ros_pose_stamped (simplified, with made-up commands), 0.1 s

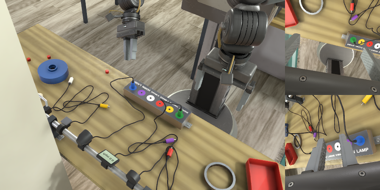R 504 -171 189, 59 43 -68, -7 -82 -57, 25. L 597 193 308, 0 0 -100, 0 -100 0, 110. Base. Camera 1117 290 826, -57 -36 -74, -58 81 4
right_pose: {position: {x: 0.5038, y: -0.1708, z: 0.1893}, orientation: {x: -0.909, y: 0.123, z: -0.287, w: 0.276}}
right_gripper: {position: 0.0247}
left_pose: {position: {x: 0.5966, y: 0.1934, z: 0.3080}, orientation: {x: -1.000, y: 0.000, z: 0.000, w: 0.000}}
left_gripper: {position: 0.1100}
base: {forward: 0.0000, left: 0.0000, turn_left: 0.000}

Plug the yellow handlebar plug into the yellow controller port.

right_pose: {position: {x: 0.5235, y: -0.1755, z: 0.1962}, orientation: {x: -0.925, y: 0.185, z: -0.251, w: 0.218}}
left_pose: {position: {x: 0.5966, y: 0.1936, z: 0.3079}, orientation: {x: -1.000, y: 0.000, z: 0.000, w: 0.000}}
base: {forward: -0.0001, left: 0.0000, turn_left: 0.000}
